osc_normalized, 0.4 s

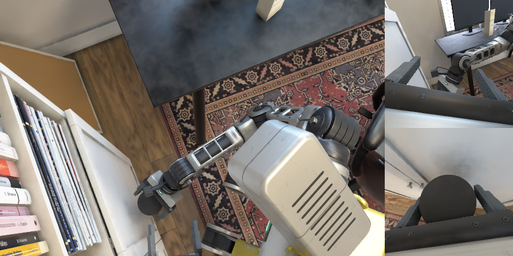R 405 92 669, 32 62 -72, 89 -45 0, 98. L 303 114 892, 47 -88 -7, -82 -40 -41, 110. Camera 281 57 1958, 7 -19 -98, -93 -37 1

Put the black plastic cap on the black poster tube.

[-0.079, -0.148, 0.238, 0.000, 0.000, 0.000, -0.77, 0.000, 0.000, 0.000, 0.000, 0.000, 0.000, -1.00]
